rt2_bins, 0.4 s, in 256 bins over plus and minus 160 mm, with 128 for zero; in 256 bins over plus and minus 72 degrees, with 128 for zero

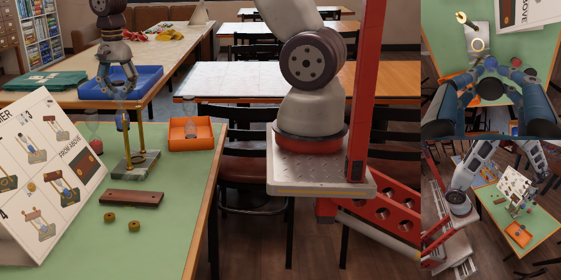R 786 -194 1004, 0 0 -100, 100 -6 0, 21, tips 19 -18 146, 18 19 146, -18 19 146, -18 -20 146. Base. Camera 369 939 1337, 12 -91 -39, -99 -12 -3

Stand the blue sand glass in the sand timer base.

0 97 162 103 128 128 128 242 128 128 128 128 128 128 128 128 128 128 128 128 128 128 128
